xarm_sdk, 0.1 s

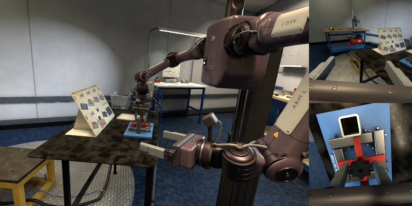R 437 -311 80, 0 0 -100, 99 -14 0, 53. L 366 348 249, 83 -56 -7, -56 -83 -4, 110. Base. Camera 401 795 462, -4 -97 -23, -100 3 7
right.set_servo_cartesian([436.7, -311.5, 79.9, 180.0, 0.0, 81.7])
right.set_gripper_position(407)
left.set_servo_cartesian([366.4, 347.7, 248.8, -148.3, -85.2, -65.9])
left.set_gripper_position(850)
base.move(0.0, 0.0, 0.0)

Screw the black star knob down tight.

right.set_servo_cartesian([436.6, -311.6, 79.7, 180.0, 0.0, 81.7])
right.set_gripper_position(98)
left.set_servo_cartesian([366.2, 347.4, 249.0, -147.8, -85.3, -66.4])
base.move(-0.1, -0.1, 0.0)
